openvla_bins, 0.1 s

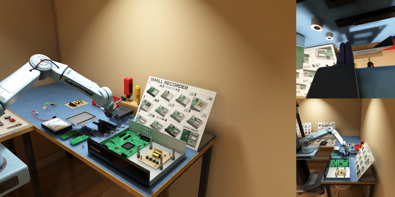R -175 115 1364, 31 66 68, -77 -24 59, 0. Base. Camera 656, 2 -93 -37

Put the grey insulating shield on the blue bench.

129 132 129 128 128 128 1 128 128 128
